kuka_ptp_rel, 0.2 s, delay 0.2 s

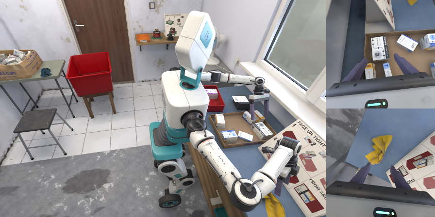R joints 92 79 -86 112 -107 95 -89, 435 -475 150, 17 -29 -94, 87 50 1, 75. L joints 78 9 -66 38 -87 77 -60, 645 15 102, 5 -54 -84, -99 -10 0, 102. Torso joints 337. Base. Camera -185 -707 955, 12 72 -68, 99 -15 1

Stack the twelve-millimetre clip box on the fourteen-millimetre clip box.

L: PTP_REL {A1 -1.08, A2 -2.30, A3 -0.39, A4 -3.11, A5 -0.30, A6 -1.77, A7 -1.59}
